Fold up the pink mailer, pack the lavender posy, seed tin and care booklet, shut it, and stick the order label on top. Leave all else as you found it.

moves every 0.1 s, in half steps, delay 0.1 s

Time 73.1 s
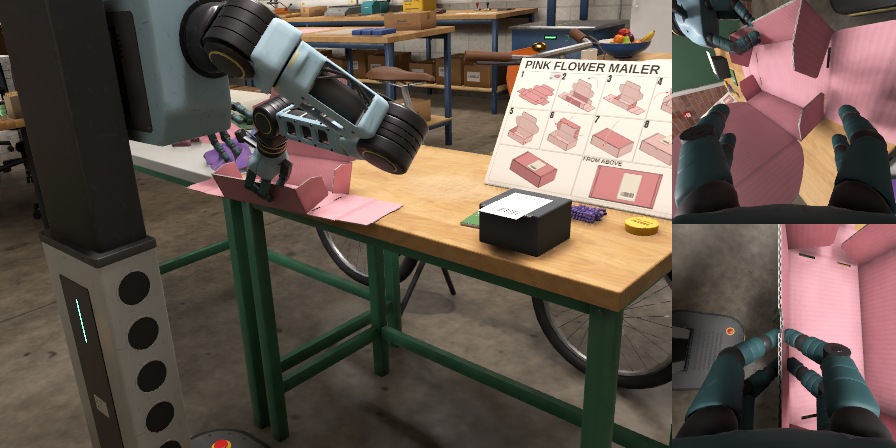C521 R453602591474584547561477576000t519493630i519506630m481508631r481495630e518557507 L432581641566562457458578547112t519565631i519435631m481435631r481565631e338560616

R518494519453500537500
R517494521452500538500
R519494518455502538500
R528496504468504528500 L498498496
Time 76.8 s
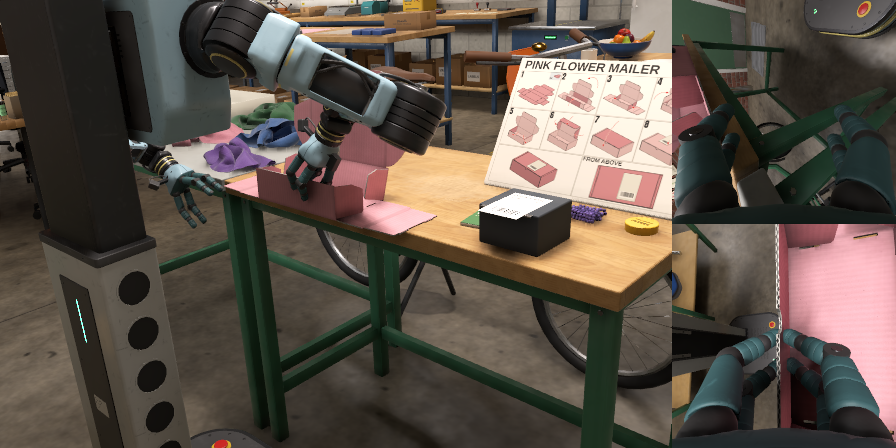C521 R473601585453585524571520567000t518492630i519505630m481508630r481495630e523549499 L405628649567561458448579532104t519560631i519440631m481440631r481559631e340567606

L536500467t500494500i500504500m500504500r500495500
L534490466t500494500i500504500m500504500r500495500
L530482468i500504500m500504500
L523464475i500504500m500504500
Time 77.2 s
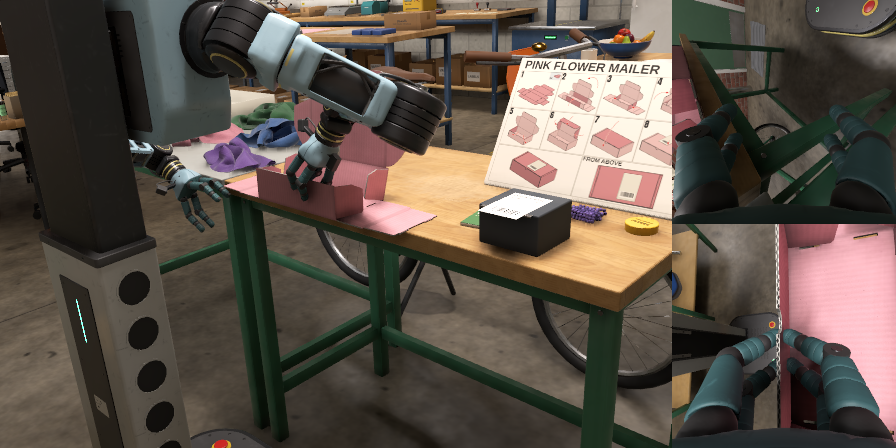C521 R473601585453585524571520567000t518492630i519505630m481508630r481495630e523549499 L411629644567562458447579533093t519553631i519444631m481444631r481554631e340568603

L515444484t500497500r500497500
L510424487t500493501i500508501m500508501r500490501
L513408487501502498500t500491501i500512501m500511501r500487501
L522398482507504495500t500488501i500517501m500516501r500482501
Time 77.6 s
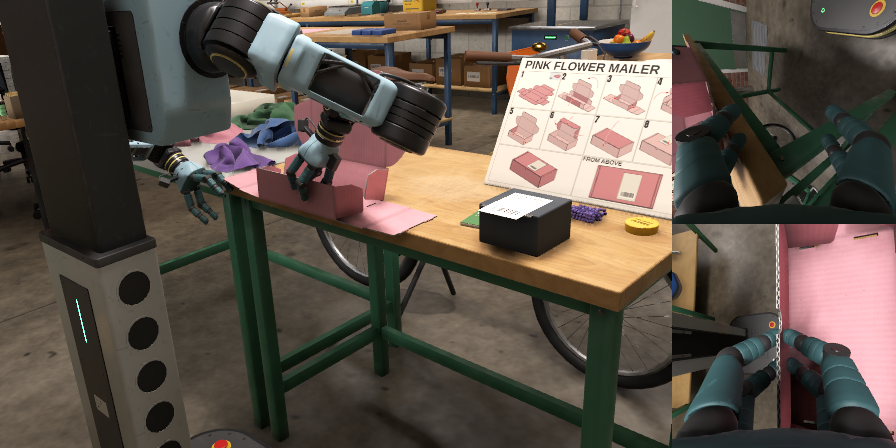C521 R473601585453585524571520567000t518492630i519505630m481508630r481495630e523549499 L413620642567562459447578533082t519548631i519450632m481451632r481548632e336566602

L531394476513510490500t500492500i500511500m500510500r500489500
L543396468521516486500t500489498i500513498m500513498r500486498e480484499
L554402464526522483500t500502495i500498494m500496494r500505494
L568408462526534483500t500503499i500498499m500496499r500505499
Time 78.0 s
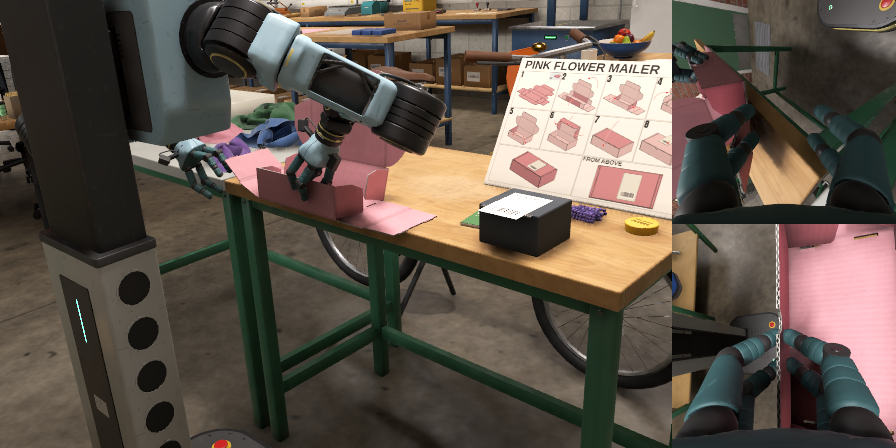C521 R473601584453585524571520567000t518492630i519505630m481508630r481495630e523549499 L418604638567562460453578541055t519536631i519465632m481467632r481533631e332563602

L583416463524544486500t500501500i500501499m500499499r500501499
L599428469516546492500t500494499i500510498m500509498r500491498
L608440473506540502500t500494498i500509498m500507498r500491498
L612454471494524513500t500494498i500509498m500507498r500491498
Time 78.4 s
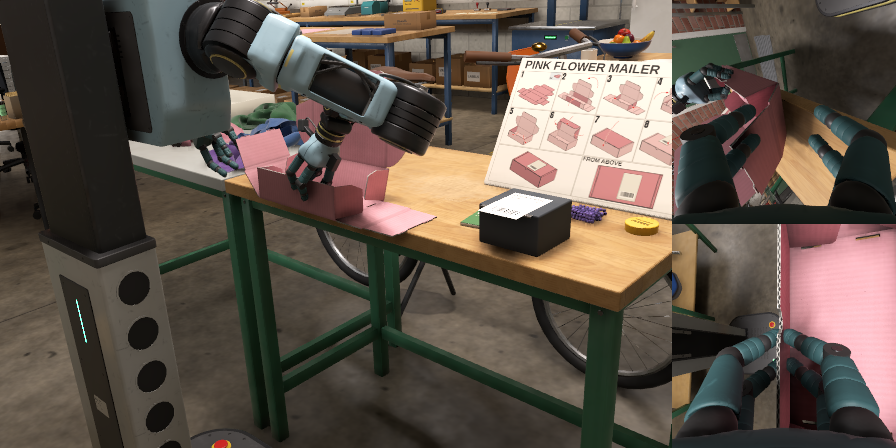C521 R473601584453585524571520567000t518493630i519505630m481508630r481495630e523549499 L432591633562563453469574560052t519536629i519467629m481469629r481533629e340563614

L611464466485506522500t500499499i500502499m500500499r500498499
L603478464480488528500t500498499i500503498m500502498r500497498
L590490464480478528500t500501499i500499499m500497499r500501499
L567500467490480525500t500499499i500502499m500500499r500498499
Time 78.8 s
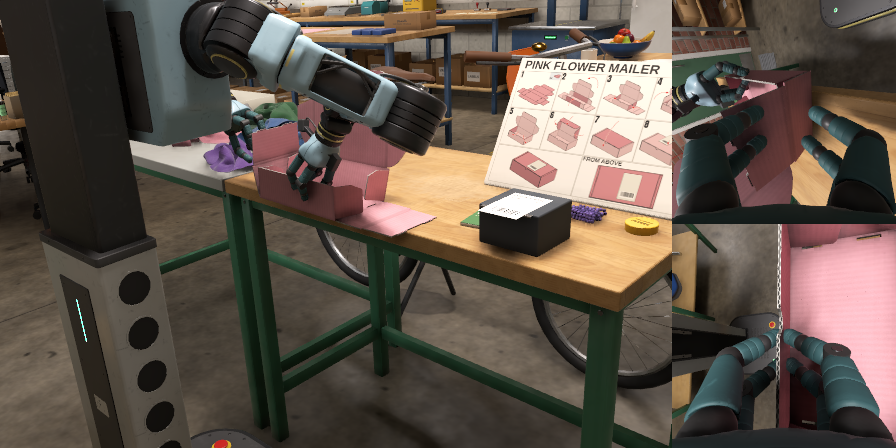C521 R473601585453585524571520567000t518493630i519505630m481508630r481495630e523549499 L449586628552566446462574555043t519532627i519473627m481474627r481528627e355565623

L546504470505486522500t500498498i500502498m500501498r500498498
L531508474523494523500m500503498r500497498
L523510477536496526500t500501499i500496499m500498499r500502499
L518512481543498529500t500500499i500498499m500500499r500500499
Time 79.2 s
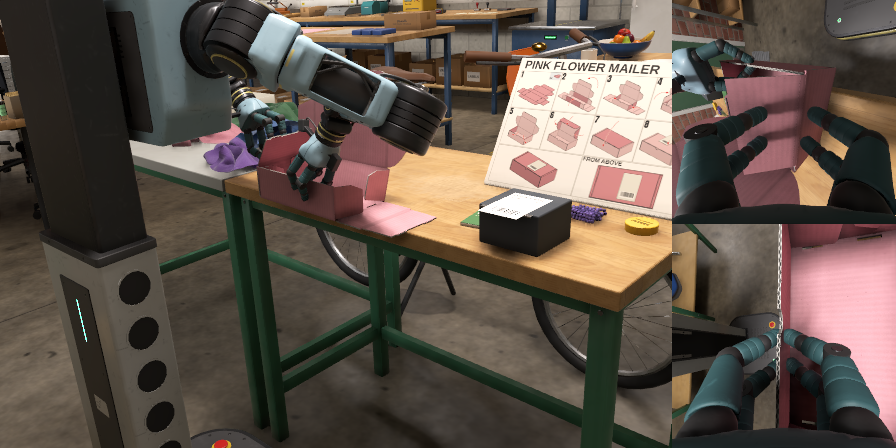C521 R474601584453585524572520567000t518493630i519506630m481508630r481495630e523549499 L457587624546575452449567554038t519530625i519476624m481475625r481525625e362565626

L514514486545498528500i500499499m500501498r500499498
L507510491534498522500t500498498i500500499
Lr500498498
L500502497t500499498i500501499
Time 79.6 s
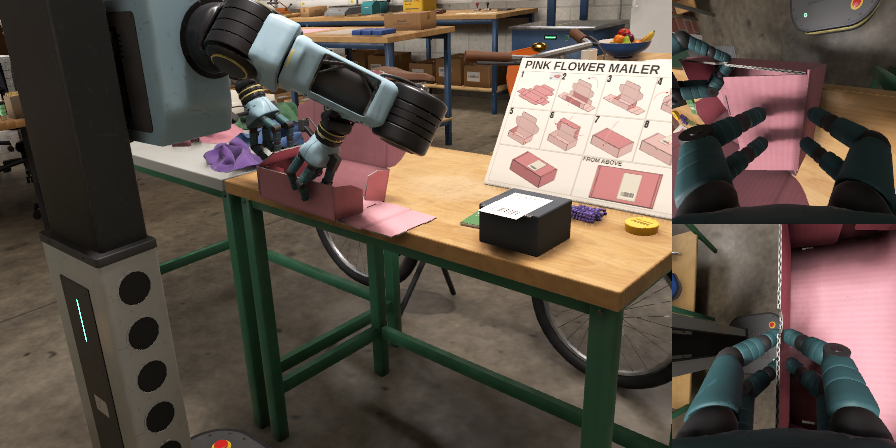C521 R474601584453585524571520567000t518493630i519506630m481508630r481495630e523549499 L459589622535589470440546566039t519530624i519475623m481475623r481525623e367564629

Li500501499m500500499r500500499
Lm500500498r500500498
Lt500500499i500501499
Lm500500498
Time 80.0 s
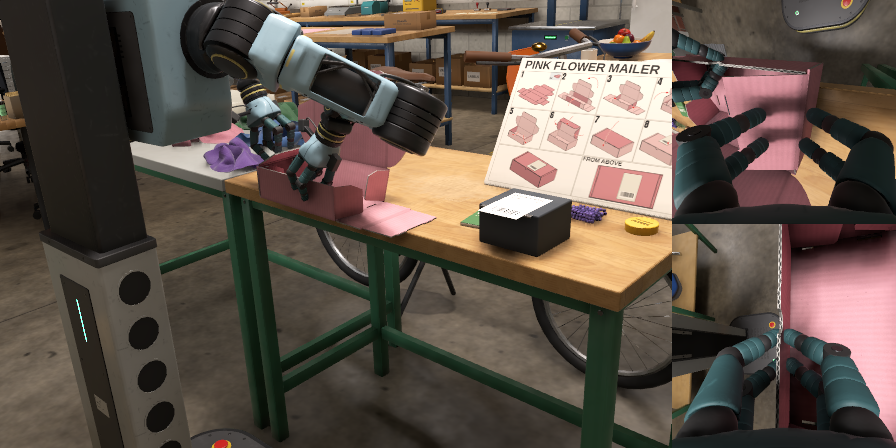C521 R474601584453585524571520567000t518493630i519506630m481508630r481495630e523549499 L459589622534590472439544566038t519529622i519475622m481476622r481524622e368564629

Lt500500499i500501499r500500499
Lt500500499i500501499m500500499r500500499
Lt500500499i500501499m500500499r500500499
Lt500500499i500500499m500500499r500500499
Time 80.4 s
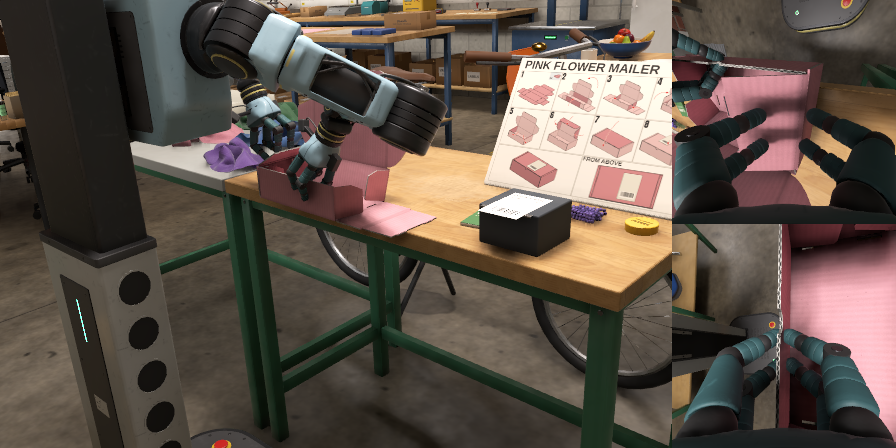C521 R474601584453585524571520567000t518493630i519506630m481508630r481495630e523549499 L459589622534590472439544566037t519529621i519476620m481476620r481524620e368564629

Lt500500499i500500499m500500499r500500499
Lt500500499i500500499m500500499r500500499
Lt500499498i500500498m500500498r500500498
Lt500500498
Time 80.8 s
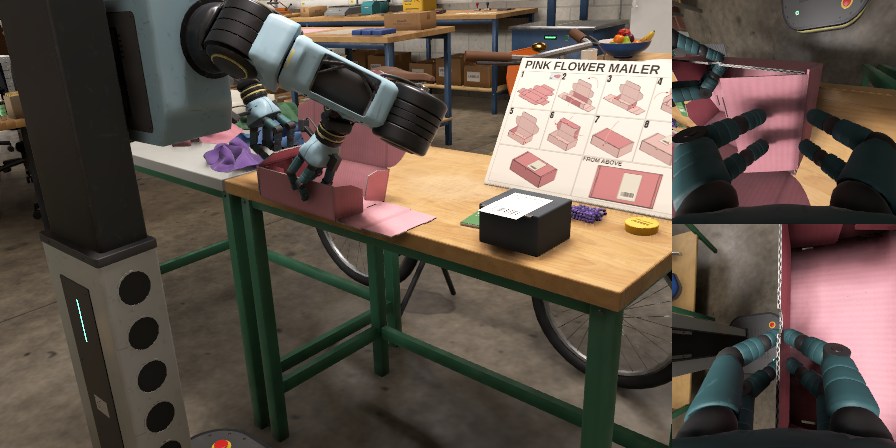C521 R474601584453585524571520567000t518493630i519505630m481508630r481495630e523549499 L459589622534590472439544566037t519529620i519476619m481476619r481524619e368564629

L505508497512502504500t500500498i500500498m500500498r500501498
Rt500518490i500476486m500470479r500527481 L514520496528504512500t500500498i500500498m500500498r500500498
L519530492539504521500t500500499i500498500m500498499r500502499
L516536492541502525500t500503500i500494501m500494500r500505500
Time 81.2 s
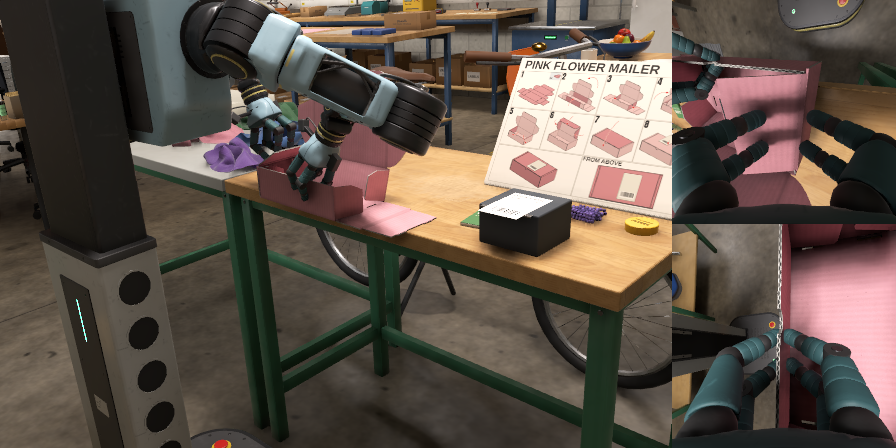C521 R473601584453585524571520567000t518493630i519506630m481508630r481495630e523549499 L460591622530593478439536570036t519529617i519476616m481476617r481524617e372564630

L509542495536498526500t500505500i500490502m500491500r500509500
L504546495528498522500t500502498i500495499m500496497r500504497
L497550495518498522500t500501499m500498499r500502499
L492556497511498524500t500496498i500502499m500506497r500494497
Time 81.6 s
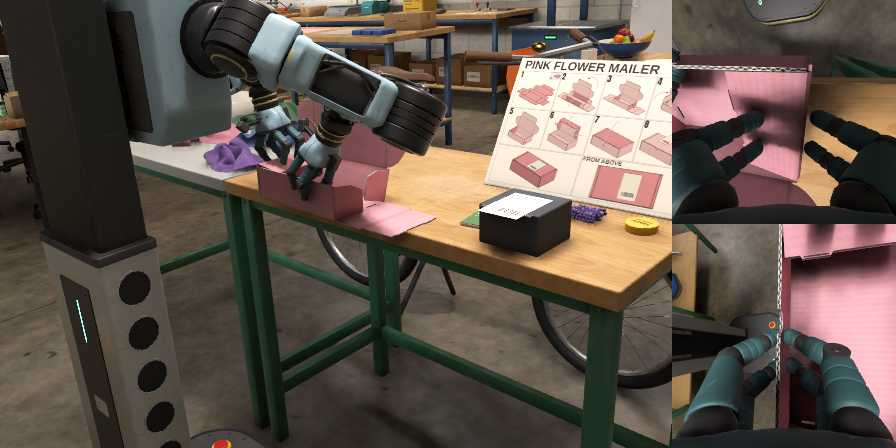C521 R473601584453585524571520567000t518493630i519506630m481508630r481495630e523549499 L461596621518598496435515575041t519532616i519474611m481470616r481530616e379564630

L487562497509498525500t500493496i500504500m500509495r500491495
L482572501506498525500t500492495i500504501m500509496r500490494
R499500502500500500500 L498502503500500500500t500492495i500503502m500509497r500488494
Lt500491496i500503503
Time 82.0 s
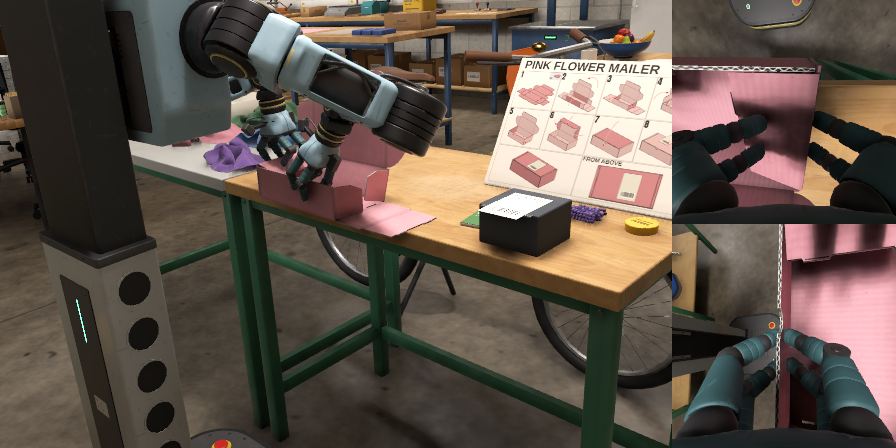C521 R473601584453585525571520567000t519493630i519506630m481508630r481495630e523549499 L462598621510599498434509574036t519531615i519478606m481473611r481531614e382564630

Lt500491496m500509498r500487494
R500500503 L499500504498500499500i500504502m500510497r500486493
Lt500490495i500505502m500511497r500485493
R498500503500500500500 L499502504500500500500
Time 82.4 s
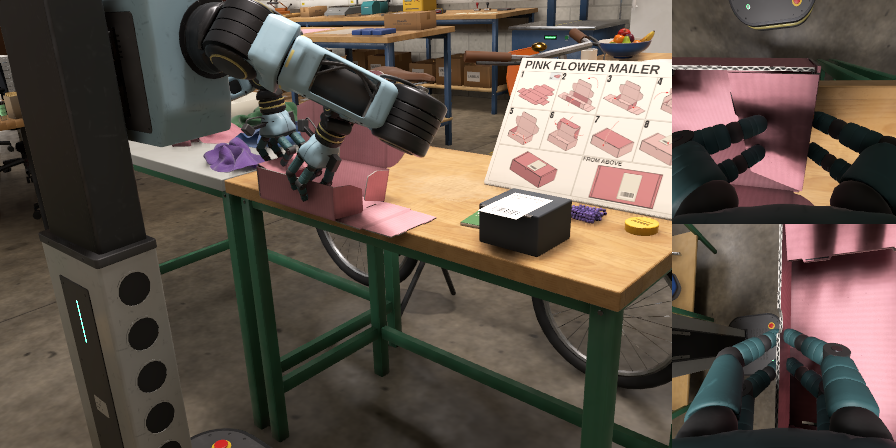C521 R473601584453585525571519567000t519493630i519506630m481508630r481495630e523549499 L461598621512599497434510574036t519530614i519477607m481475610r481529614e381564630

Lt500489493i500510497m500508496r500484491
L500504497t500490494i500512495r500485491
Lt500490494i500513494m500504498r500485490
Lt500490494m500503499r500485490
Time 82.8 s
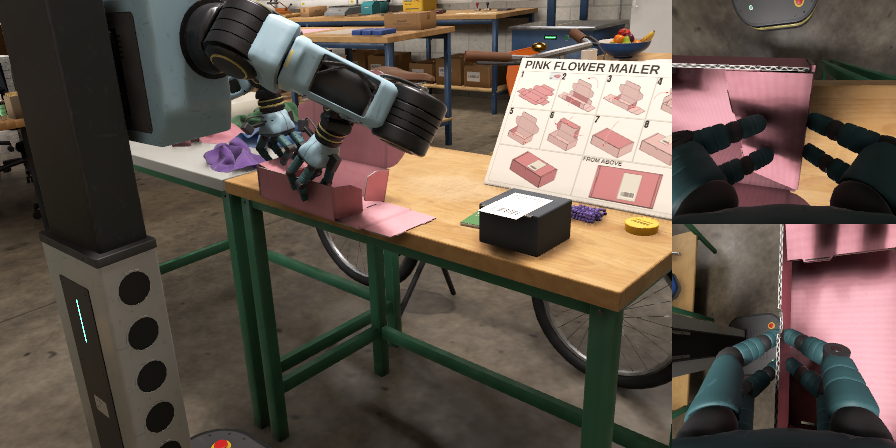C521 R473601584453585525571519567000t518493630i519506630m481508630r481495630e523549498 L461598622512599496434511574029t519526611i519481605m481483606r481525612e381564630

Lm500504499r500485489
Lt500490493r500484489
R498500499 L498500499500500500500t500489493i500508498m500506498r500484489
L500500497t500488493i500510497m500507498r500485491
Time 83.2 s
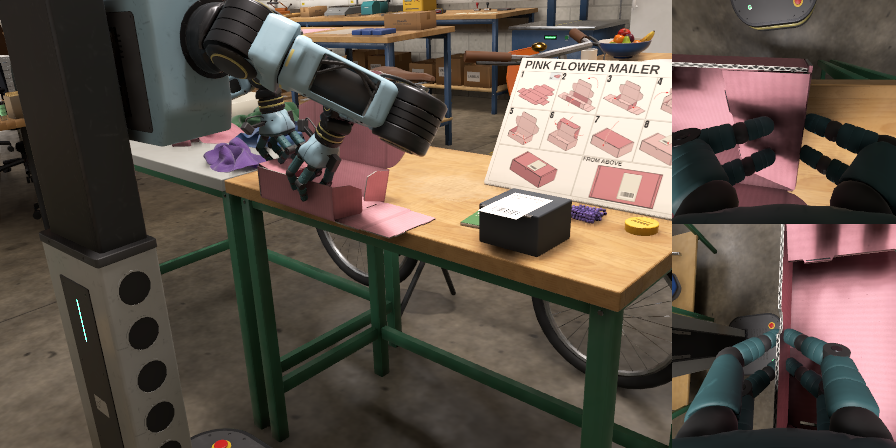C521 R473601584453585525571519567000t518493630i519506630m481507630r481494630e523549498 L461597622512599497434510574022t519523609i519484603m481485605r481521608e381563630

Li500510496r500486492
Lt500492497i500508498m500503500r500490496
Li500506499m500503501r500490496
Rt500514493i500480489m500476485r500523486 Lt500494498m500502501r500491496
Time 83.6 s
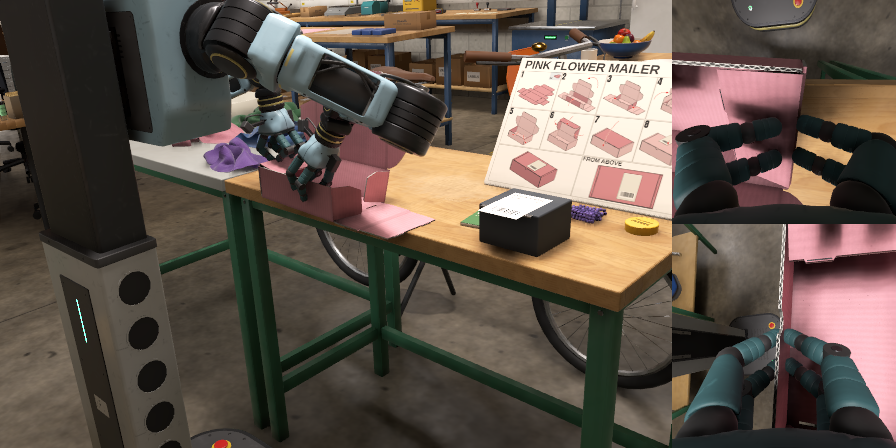C521 R473601584453585525571519567000t518493630i519506630m481507630r481494630e523549498 L461597623512599496433511574009t519517607i519492601m481491603r481515607e381563631

Rt500506498i500492497m500490496r500509496 Lt500498499i500500501m500501500r500497498
Rt500499500i500501500m500501500r500499500 Lt500502499i500496501m500498500r500502499
Rt500497500i500503500m500503500r500497500 Lt500504499i500493501m500496500r500504499
Rt500496500i500505500m500505500r500496500 Lt500505500i500491502m500494501r500505500
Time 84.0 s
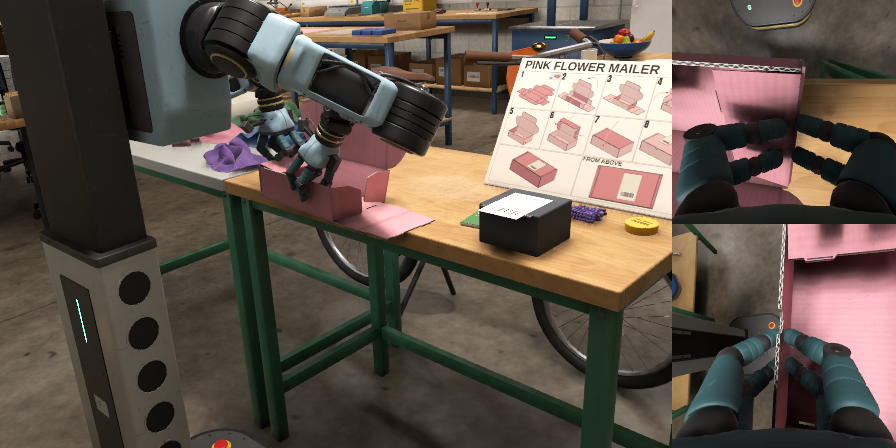C521 R473601584453585525571519567000t518491631i519507630m481508630r481492631e523549498 L461597622512599496434511574007t519518607i519494600m481491603r481516607e382563631

R499500502 Lt500510506i500481509m500485507r500511505
Rt500498500m500502500 Lt500511507i500477510m500486508r500511506
Ri500504500m500502500r500496500 Li500475510m500488506r500507504
Rt500498500 Lt500501500i500477509m500490505
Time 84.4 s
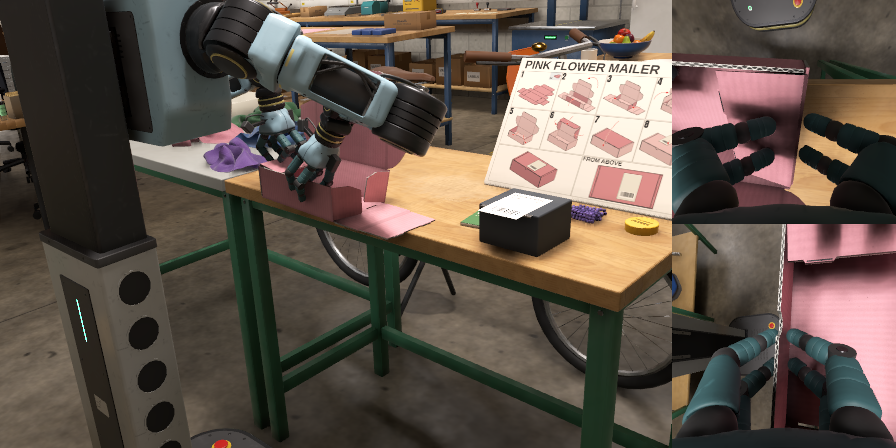C521 R473601584453585525571519567007t518488630i519511630m481512630r481489631e523549498 L461597622512599496434511574033t519529613i519479606m481479608r481526611e382563631

Ri500503501m500502501 Li500481507m500491504
Rt500494501i500506501m500506501r500494500 Li500481506m500496502
R501496498 Li500482505m500499500
R504490498498500499500t500495500i500505500m500506500r500495500 Li500483504
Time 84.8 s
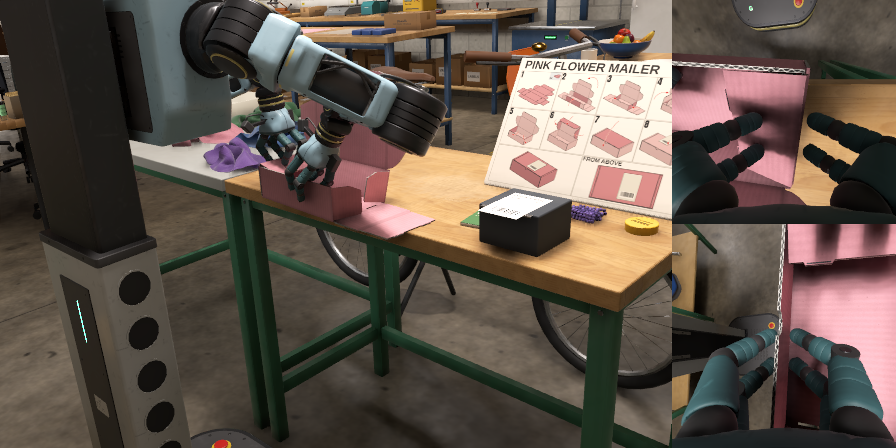C521 R473601584453585525571519567015t518484631i519516631m481515631r481484631e523549498 L461597622512599496434511574039t519528612i519472612m481472612r481527612e382563631

R509470492t500494500i500506500m500506500r500494500
R516448482t500496500
R527428473t500493500i500508500m500508500r500492500
R539420464502500501500t500496500i500505500m500505500r500495500 Li500486502
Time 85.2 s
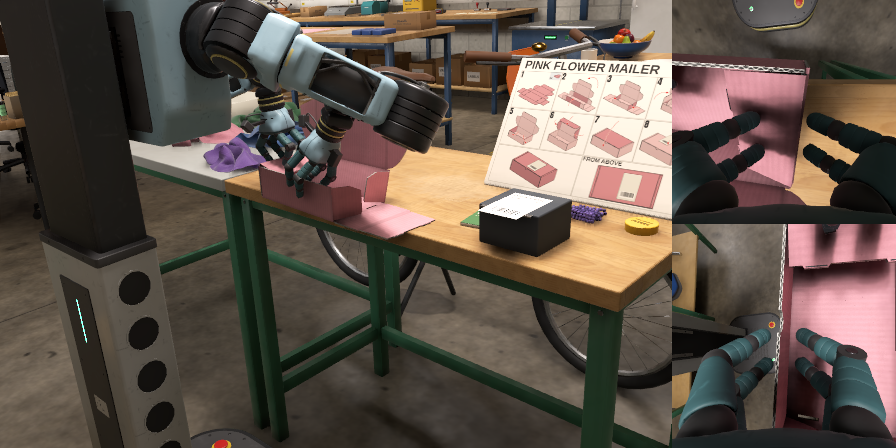C521 R475596583454585525571519567027t518478631i519522631m481522631r481478631e524546496 L461597622512599495434512574041t519528612i519471613m481473612r481527612e382563631

R553430455512502507500t500485500i500515500m500515500r500485500
R567446448528504512500t500475500i500525500m500525500r500475500
R576462443542506518500t500468500i500535500m500534500r500466500 Li500487501
R581474439550506517500t500463495i500539495m500539495r500461495
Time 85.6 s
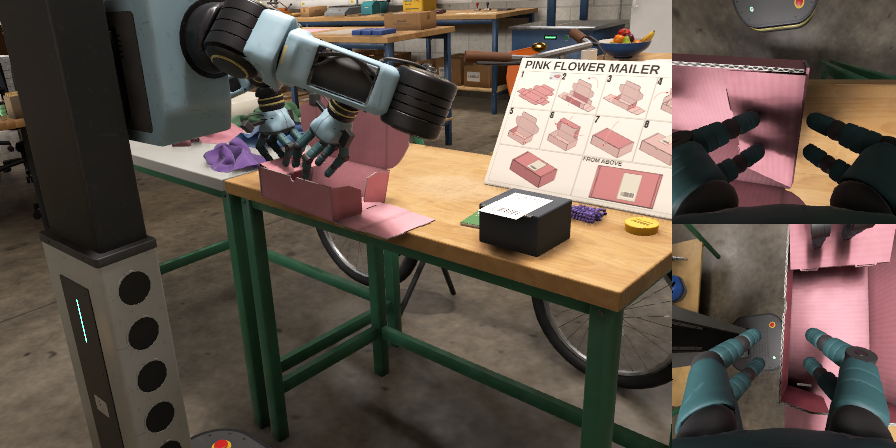C521 R483585576451581532572516568065t518458632i519539632m481540632r481460632e525538480 L461597622512599495434512574041t519528612i519471613m481473612r481527612e382563631

R586488440553508517500t500466489i500538488m500538488r500462488 Li500488501
R585502445550508514500t500492498i500507499m500507499r500493499
R568508459538508510500t500497499i500505498m500505498r500495498 Li500488501
Rt500490494i500511493m500511493r500489493
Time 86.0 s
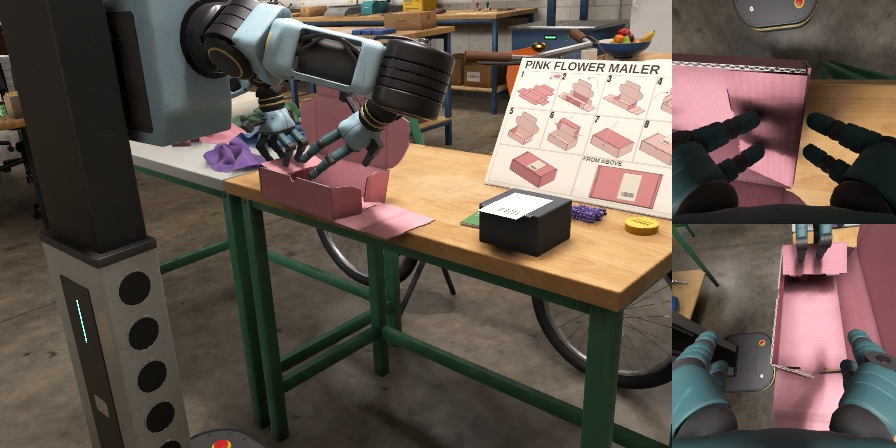C521 R496582567445564554573505568111t518427626i519572627m481572627r481428627e520526463 L461597622512599495434511574040t519528612i519471613m481473612r481527612e382563631

Rt500478486i500524485m500524485r500476485 Li500489501
R504500498503502500500t500480487
hold
hold
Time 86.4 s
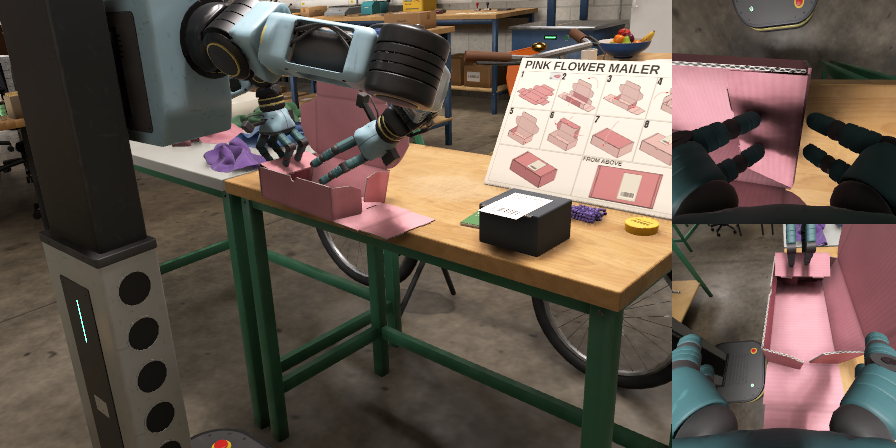C521 R500583566446559560574501567111t518409615i519592615m481591615r481409615e519525462 L461597622512599495434511574040t519528612i519471613m481473612r481527612e382563631

Li500489500
R500502500 Li500490500
R503522500505500504500
R506546499509500507500
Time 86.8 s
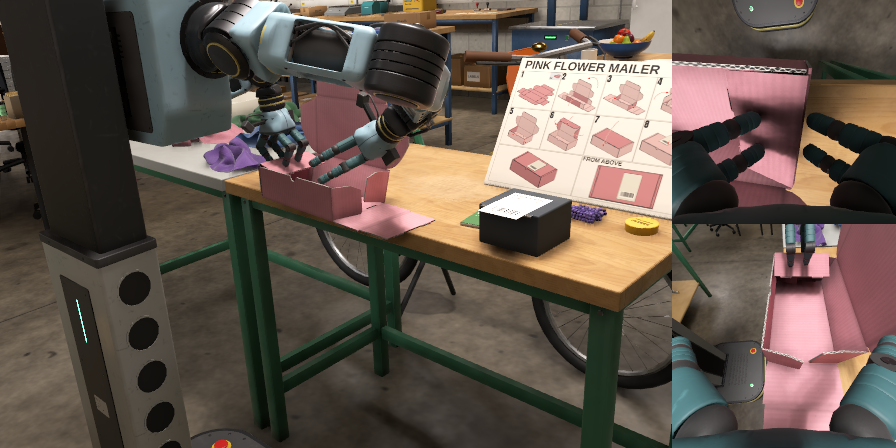C521 R500583566446559560574501567111t518406613i519595613m481594613r481407614e519525462 L461597622512599496434511574040t519528612i519472612m481473612r481527612e382563631

R508566499511500511500
R510574500513500513500
R511576506513504513500
R513574513514510511500
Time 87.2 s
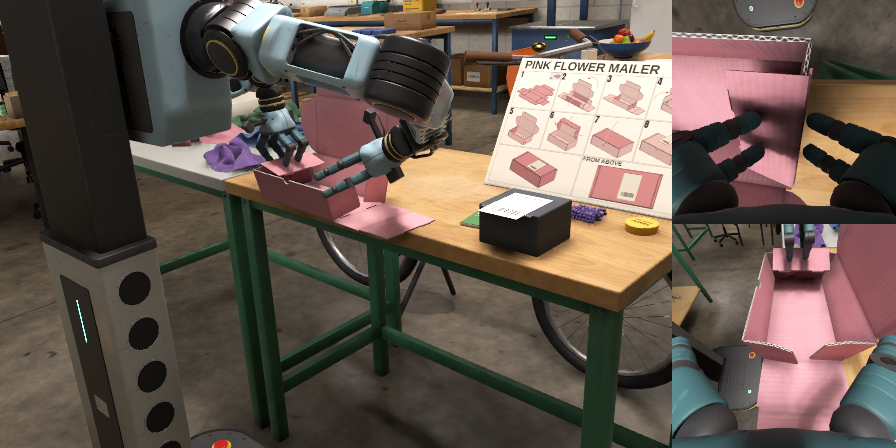C521 R502593566442552563574501567111t518406613i519595613m481594613r481407614e519532464 L461597622512599496434511574040t519528612i519472612m481473612r481527612e382563630

R511570524514516511500 Li500490500
R511564531513520510500e491556524
R507546526508516506500
R503526515
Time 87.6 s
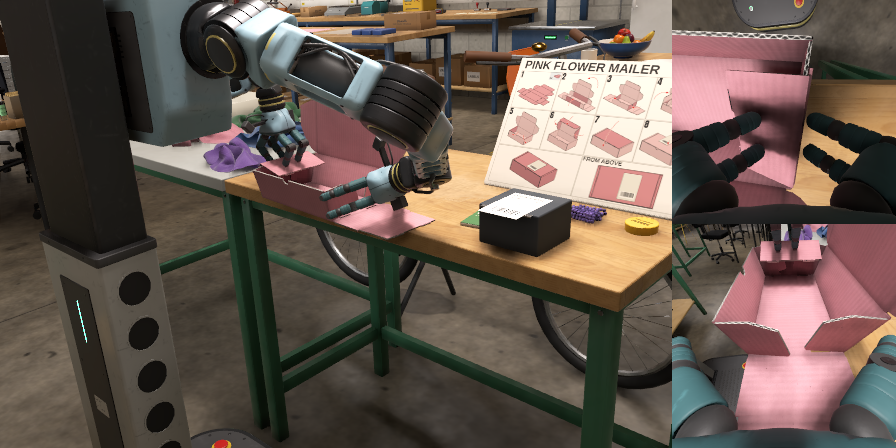C521 R504604570444542571579501561111t518406613i519595613m481594613r481407614e518541468 L462597622512599496434511574039t519528612i519472612m481473612r481527612e382563630

R499510507
hold
hold
hold
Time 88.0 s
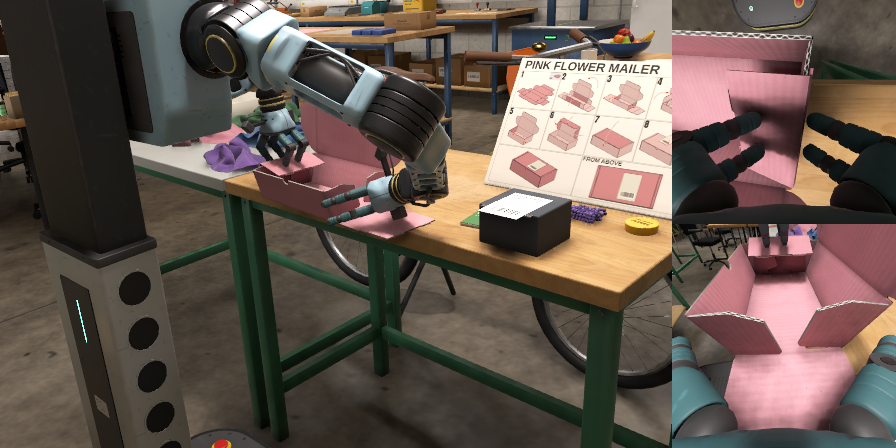C521 R504606571446542573581501559111t518406613i519595613m481594613r481407614e517542468 L461597622512599496434511574039t519528612i519472612m481473612r481527612e382563630

Li500490501
hold
R498498503
hold
hold
R496498502
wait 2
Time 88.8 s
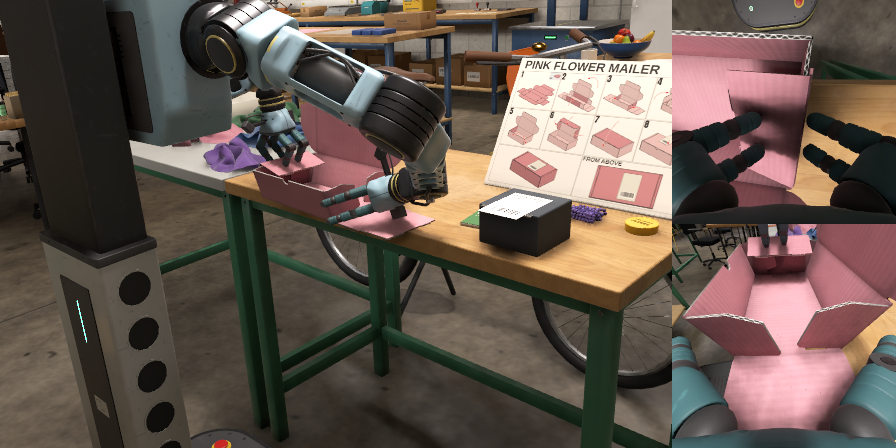C521 R504606571446542573581501559111t518406613i519595613m481594613r481407614e517542468 L461597622512599496434511574039t519528612i519472612m481473612r481527612e382563630

hold
R499502514501492498500
R498506529500486500500 Li500491501
R493506538500486500500
R486504537500492500500
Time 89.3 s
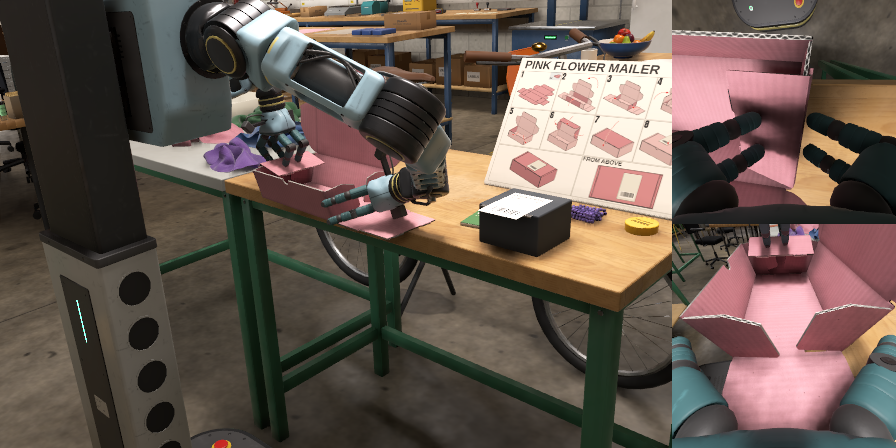C521 R504606574443541571578501562111t518406613i519595613m481594613r481407614e518545472 L461597622512599496434511574039t519528612i519472612m481473612r481527612e382563630

R483500528
R484498520t500501501i500499501m500499501r500501501 L497504500501500498500
Rt500503503i500496504m500496504r500504504 L499494502496504492500
Rt501505504i500494505m500494505r500506505 L500482503488506483500
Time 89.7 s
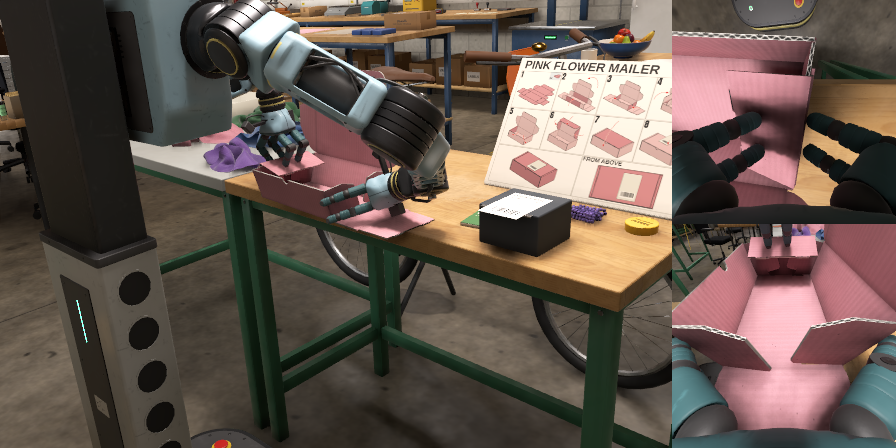C521 R502607578441541569576501565111t518405613i519595613m481594613r481407614e518547475 L461597622512599496434511574039t519528612i519472612m481473612r481527612e381563631

R495496503r500506505 L502476504480508477500
R496496499m500496503 L501476506477508474500t500502502i500489502m500497503r500503503
R497496498t500503503i500494505m500496503r500504503 L499482504482506481500i500489502r500504503
R498496496t500503502r500504502 Lt500507505i500485504m500493505r500508506
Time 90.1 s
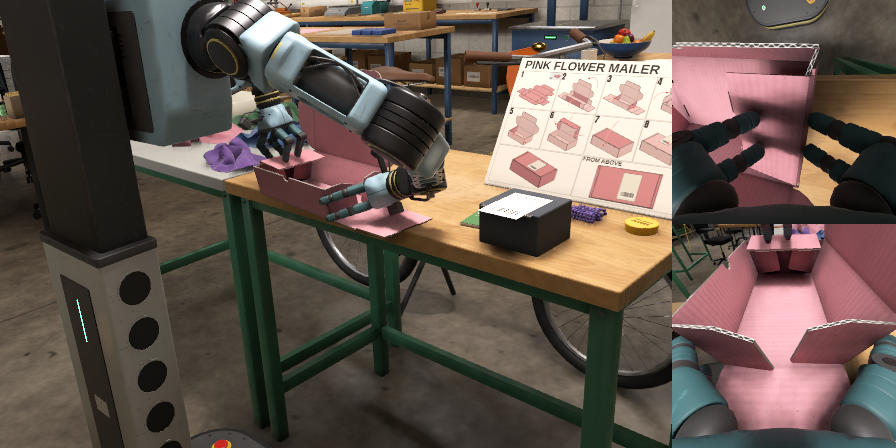C521 R502606578441541569576501564111t519409616i519591615m481588618r481413619e518547475 L462594623523596486439526575044t519530614i519469614m481471613r481529613e376563631

R501496496t500503502m500497502r500503502 Lt500507505i500489503r500505504
L500498500t500506504i500490502
Rt500503503i500496503m500497502r500502502 Lt500501500
Rt500503503i500496503m500497502r500503502 Lt500498499
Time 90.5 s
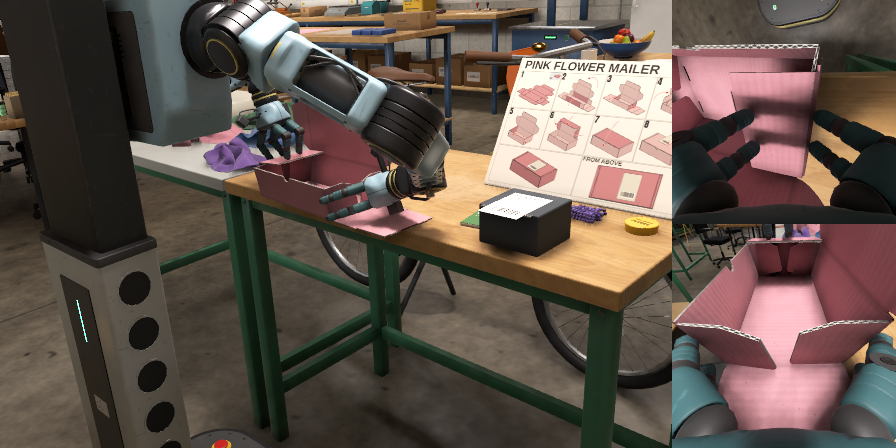C521 R502606578441541570577501564111t518412617i519589618m481585621r481416621e518547474 L462593623526595483440530575057t519537619i519463619m481466617r481535617e375563631

Rt500503502 Li500495499
hold
Lt500499499i500497498
Ri500497502r500501500 L498500499i500498498
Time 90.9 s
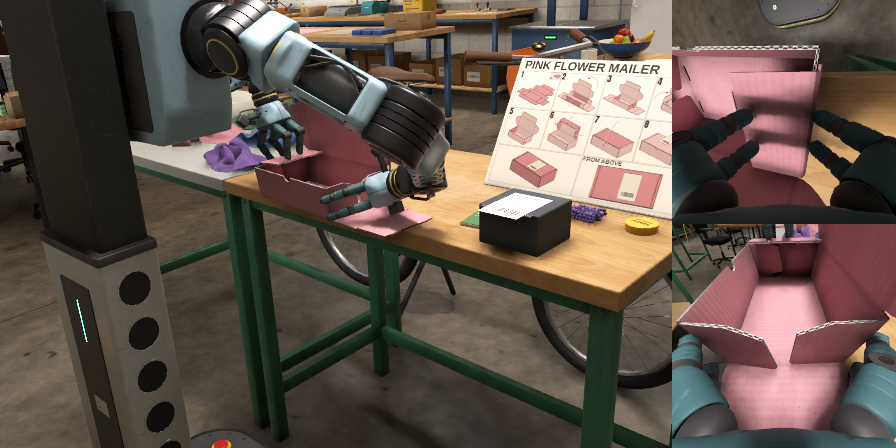C521 R502606578441541570577501564111t518413619i519587619m481582622r481419623e518547474 L462593623526595483440530575056t519535618i519463619m481466617r481535618e375563631

Rt500503502i500496502m500498501 Lt500499499
Rr500501500 Li500498498
R497500498m500498501r500501500 L496502499
Rt500505503i501494503m500496501r500504501 Li500497499
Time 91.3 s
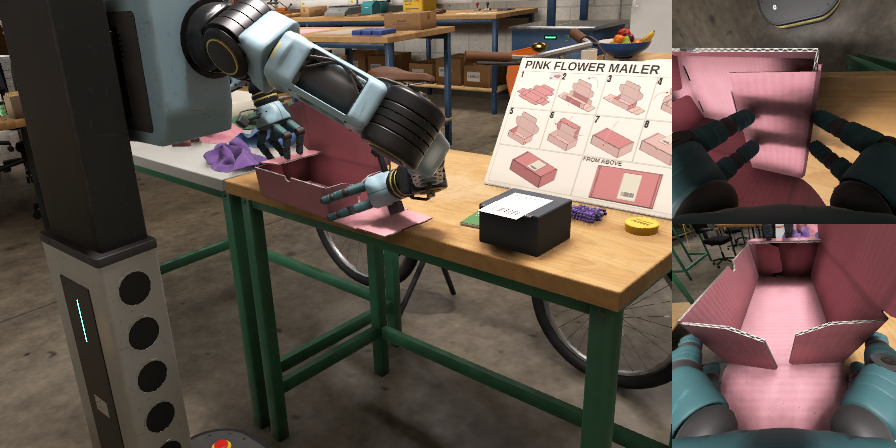C521 R502606578441541570577501564111t518414619i519586620m481581623r481420623e518547474 L462593623526595483440530575052t519534617i519465617m481466617r481535618e375563631

Rt500506503m500496501
Rt500507504i501492504m500495502r500505502
Rt500506503i501493504m500496502r500504502 L498500499
Rt500506503i501493504m500496502r500504502
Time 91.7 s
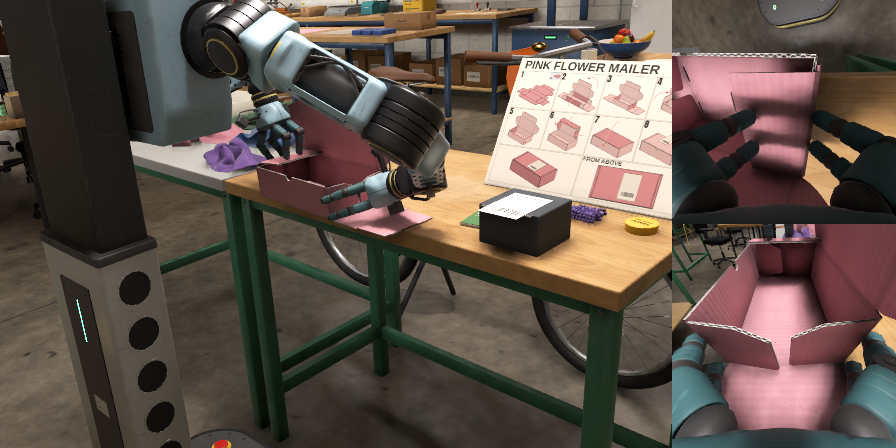C521 R502606577441541570577501564111t518418621i519582621m481576624r481424624e518547474 L462593623526595483440530575052t519534617i519466617m481466617r481535618e375563631

Ri501494503m500498501r500502501
Rt500503502i501495503m500500499r500499500
Ri501496502m500502499r500498499
Rt500501501i501497502r500497499 Lt500501500
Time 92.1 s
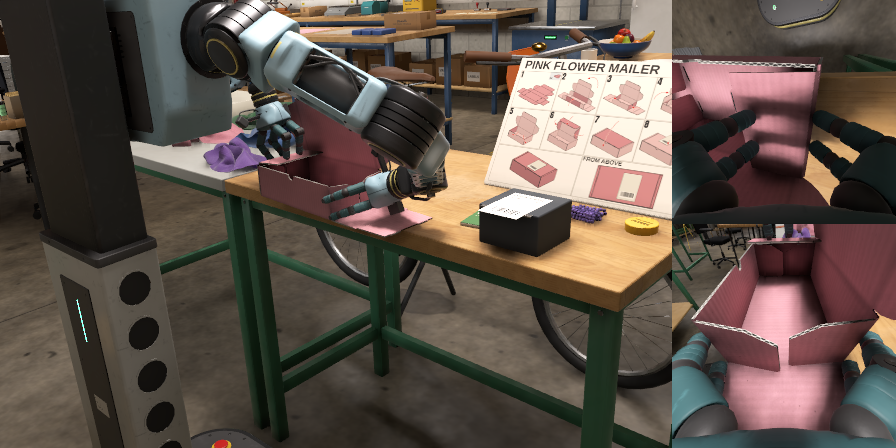C521 R502606578441541570577501564111t518421622i519581622m481575625r481425625e518547474 L462593623526595483440530575052t519534617i519466617m481466617r481535618e375563631

Ri501498501m500503498 L498500503501500498500
R497500500t500501500i501498501m500503498r500497498 L497500508504502495500t500501501i500495500
Ri501498501 L497506510510500497500t500503502i500494501m500498501r500501501
Rt500500501 L498516506519500508500i500493502
Rt500500501 L499528502525498517500t500499499i500495500m500499500r500499499
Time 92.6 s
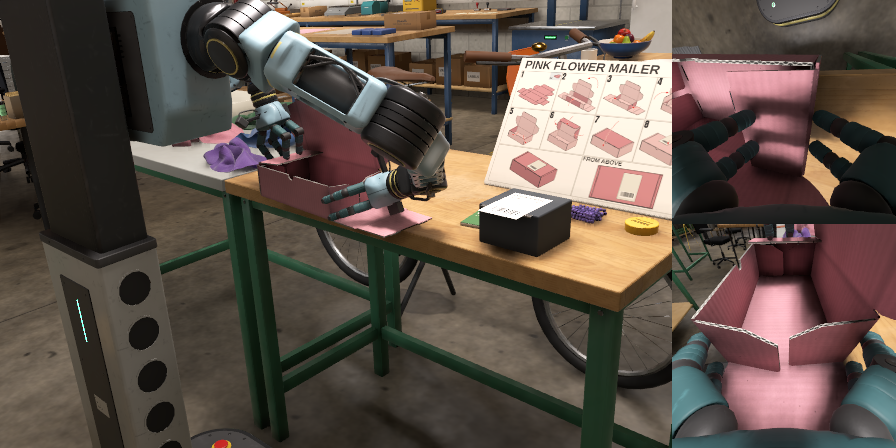C521 R502606578441541570577501564111t518420622i519582621m481578623r481422623e518547474 L462594624527595485441528576055t519536618i519465618m481465617r481535618e374563631

Rm500501500r500499500 L500538497525496520500t500498499m500501500r500499499
Rt500501500 L497544498519496521500t500496498i500501500m500502500r500498500
Rr500499500 L494546498513498523500t500494499i500510497m500510497r500491498
L490546500507498523500t500492498i500514496m500514495r500487496
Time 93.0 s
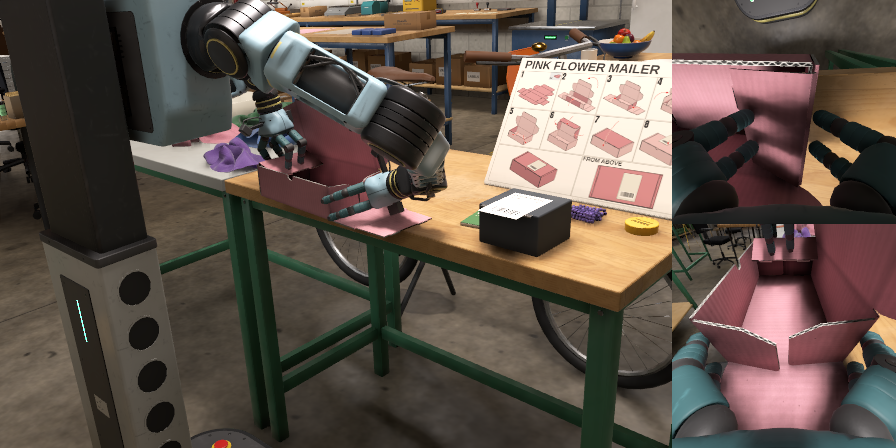C521 R502606578441541570577501564111t518419622i519581621m481579623r481421623e518547474 L462600624516599497438513577053t519534617i519464618m481466618r481534618e379564631

L486544502504498524500t500497500i500508498m500507498r500494498
L486542502502500520500t500498499i500504498m500503498r500497498
L488534503502500514500t500499498i500503498m500501498r500497498
L489530504500500510500
